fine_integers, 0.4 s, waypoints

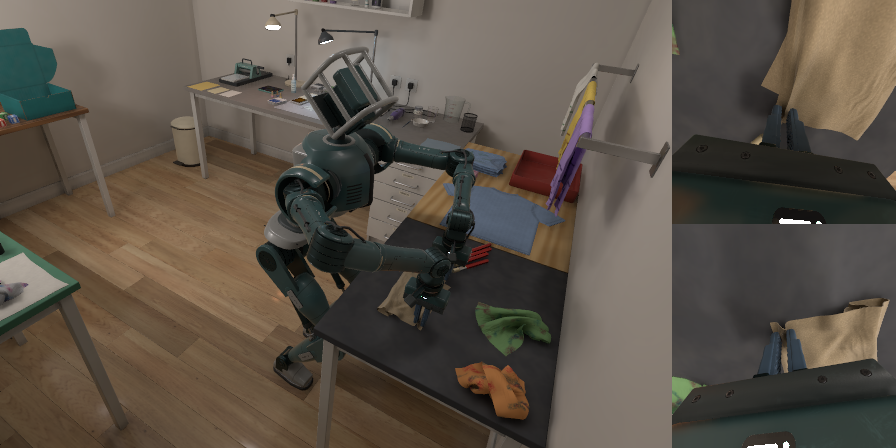R 448 -224 773, 1 0 -100, -100 0 -1, 10. L 446 1 773, 0 -1 -100, -100 1 0, 10. Base. Camera 576 -1011 1592, -39 73 -57, 86 50 6
44792,-22395,77324,-22106,22190,-123,957,44574,81,77324,22111,-22309,107,961,0,0,0

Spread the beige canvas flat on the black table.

44334,-22437,77021,-22094,22228,-58,0,44123,154,77025,22103,-22302,-7,0,-38,2,1
